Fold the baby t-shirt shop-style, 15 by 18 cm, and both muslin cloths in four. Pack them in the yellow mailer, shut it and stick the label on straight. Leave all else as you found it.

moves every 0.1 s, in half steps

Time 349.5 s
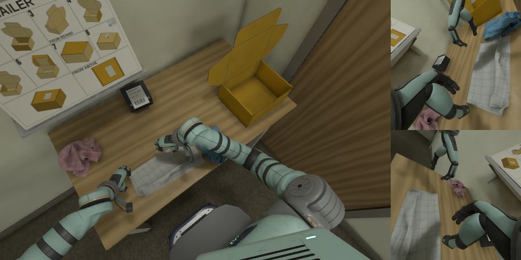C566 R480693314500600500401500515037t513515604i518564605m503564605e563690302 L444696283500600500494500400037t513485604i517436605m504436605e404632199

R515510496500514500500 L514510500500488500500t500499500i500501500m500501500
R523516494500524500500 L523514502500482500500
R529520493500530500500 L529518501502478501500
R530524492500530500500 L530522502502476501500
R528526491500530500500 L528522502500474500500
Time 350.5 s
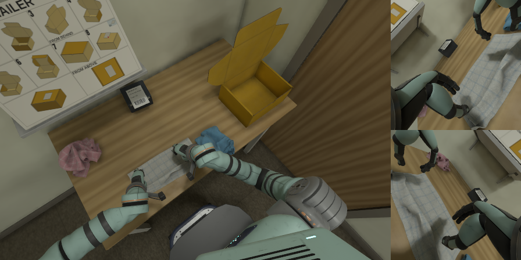C566 R493707311499600500422500563040t513513604i518566605m503566605e575700285 L456708285500600501534501406035t513484604i517437605m504437605e411650212

R523530492502528501500 L523526502502480501500e523532526
R522532493503528502500 L522526503503480502500
R519530494503526502500 L522526503503482502500
R516524494502520501500 L519522501502486501500
R511518495502514501500 L513514502502490501500
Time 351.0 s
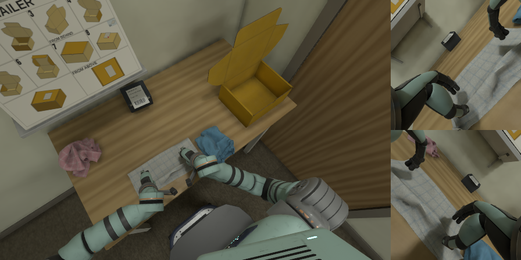C566 R498715310498600502440497580040t513513604i518566605m503566605e580703276 L462716286498600503550503414035t513484604i517437605m504437605e417660218

R505508496502508501500 L507506500502494501500
hold
hold
hold
R500502500 L501502498
R502510501 L501510498
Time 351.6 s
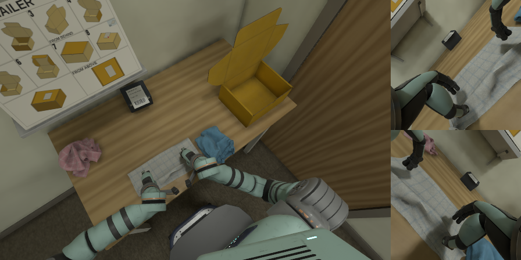C566 R499718310497600503443496582040t513513604i518566605m503566605e581703275 L463717287498600503553504415035t513484604i517437605m504437605e419661218

R502516501 L501516498
R499520502501502498500 L499520497
R499522502 L499522497
R499520502 L500522500
R500518500 L500518500
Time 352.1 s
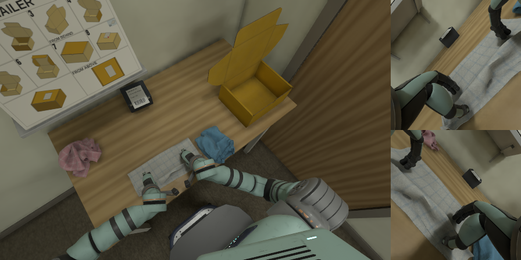C566 R499723310498600503444496583040t513513604i518566605m503566605e582703276 L462723287498600503553504415035t513484604i517437605m504437605e420664217

R500512500 L501512498
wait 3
Rt500499500
R501500498 L500500500t500501501
hold
R501502498t500499501 L501502498t499501501
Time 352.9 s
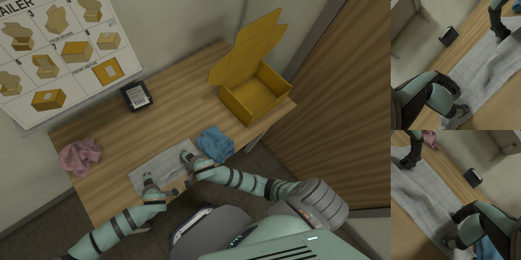C566 R499725310498600503444496582041t513513604i518566605m503566605e583703276 L462725287498600503553504415035t513484604i517437605m504437605e420665217

hold
Lt500502500
hold
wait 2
R500502500t500496500i500503500m500502500 Lt500506500i500497500m500497500
R499502502t500489500i500508500m500508500 L499500502t500512500i500492500m500491500
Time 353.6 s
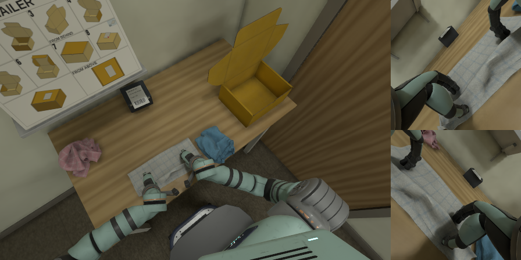C566 R498725310498600503444497583041t513513605i518566605m503567605e583703276 L462725287498600503553504415035t513484604i517437605m504437605e420665217

R499500502t500481499i500513500m500513500 L498502503t500520499i500486500m500486500
R498500503t500475498i500515500m500516500 L498502503t500527498i500483500m500483500
R498502503t501478496m500511500 L499502502t500531494i500483500m500482500
R498502503t501484496 L499502502t501527491i500487499m500486500
R501500503 L498500503
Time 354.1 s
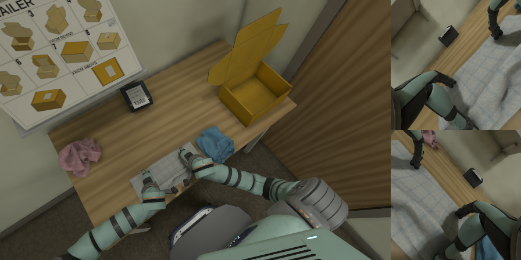C566 R497726312498600503444497582080t513487602i518583606m503583605e582702277 L462726288498600503553503415081t513517601i518413605m504414606e420665218

R499498504t500497499 L498498503t501505497
R498500503t500502501 L498498503t500492505
R498500503t500505502 L497500505t500488507
R498500503t500507503m500501500 L498500506t500489506
R497500505t500511504i500496501m500498500 L498500506t499492503
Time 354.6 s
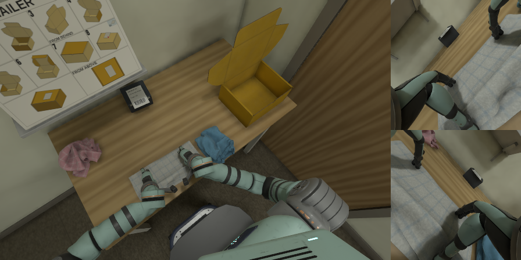C566 R497726313498600503444496582080t513485602i518584606m503583605e581702278 L461726289498600503553504415081t513516601i518411604m504411605e421665218

R497500505t500519505i500490502m500495500 L497500505t499493503
R497502505t500527505i500485502m500492500 L497500505
R497502505t500526504m500493500 L497502505t500493503
Rt501523503i500490499m500493500 L497502505t500493503
Rt501512502i500498499m500497500 L495502507t500492503
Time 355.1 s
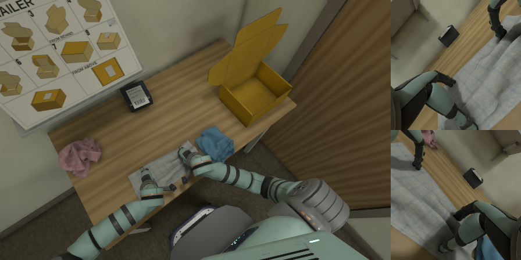C566 R496725314499600502443497582057t511502606i518568607m503575605e580702279 L460726291498600503553503415081t512513602i518411604m504410605e421664219

R501504503t501505501i500502499m500499500 L495502507t500492503
Rt501507499i500500499m500495500 L497502508t500492503
R502502501t501504499i500500499m500496500 L497502508t501491503
Rt501503499i500500499 L497502505
R502502501t501501499 Lt501491503
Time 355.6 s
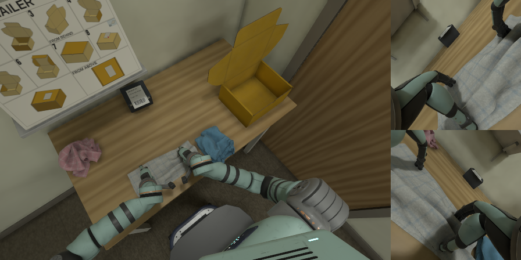C566 R496725314499600502444497582052t512504605i518568606m503570605e580702279 L459726292498600502553503415081t512512603i518411604m504410605e421664220

Rt501500499i500502500m500501500
L500502500t501491503
Rm500500499
Rm500499500
L500502500t501492502
hold
Ri500499500
hold
Lt501495501
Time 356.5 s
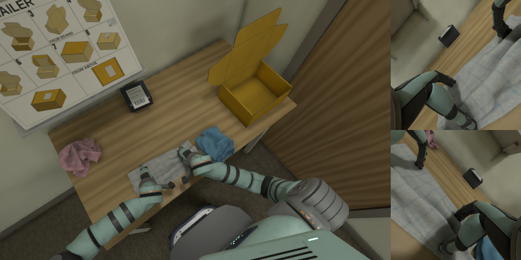C566 R496725314498600503444497582054t512503604i518570606m503569605e580702279 L459726293498600502553503415081t513509604i518411604m504410605e421664220

R500494500500500500500 L500496500
R500488500 L501488498
R501482498500500500500m500499500 L501482498500500500500t501498501
R502478497t500499500i500506500m500506500 L501478498t500503500
R502476497498498499500t500494500i500512500m500512500 L501478498t500505499
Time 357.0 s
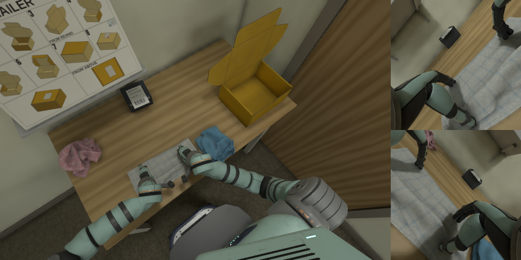C566 R496722314499600502443497582053t513504605i518570606m503570605e579702278 L459723293499600502553503415081t514506605i518411604m504410605e420663220

R501478498t500491500i500514500m500514500 L501478498500502500500t499505499
R500486500 L501484498
R500492500
hold
Rm500501500
